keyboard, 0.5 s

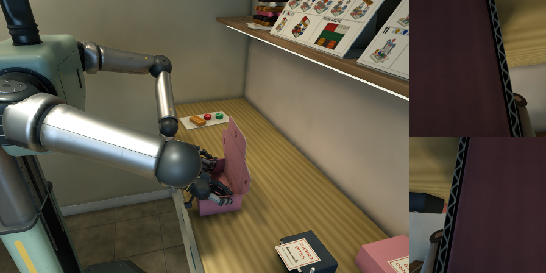R 81 664 701, 87 50 6, -18 19 97, 11, tips 0 -17 144, 23 15 147, 0 12 146, -23 -2 139. L 36 664 920, 82 50 27, -20 -19 96, 12, tips 0 18 144, 23 -15 146, 0 -11 145, -23 3 138. Base. Camera 730, 0 50 86, 100 0 0

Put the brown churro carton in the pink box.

R> a3 r33 s2 i11 j13 z15 thumb 0 -4 0 index 0 3 0 middle 0 5 0 ring 0 15 4 L> a2 r31 k14 j8 z33 thumb 0 12 1 index 0 -13 1 middle 0 -15 1 ring 0 -25 6
